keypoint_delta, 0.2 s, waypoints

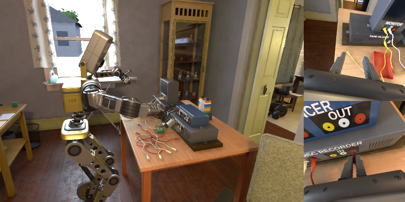R 183 548 1077, 66 72 20, 29 0 -96, 10. L -145 410 1677, 76 64 6, 8 0 -100, 47. Base. Camera 1409, 1 31 95, 100 -2 0

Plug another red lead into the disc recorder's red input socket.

R506500502503501491497501509 L500500500 B500500500
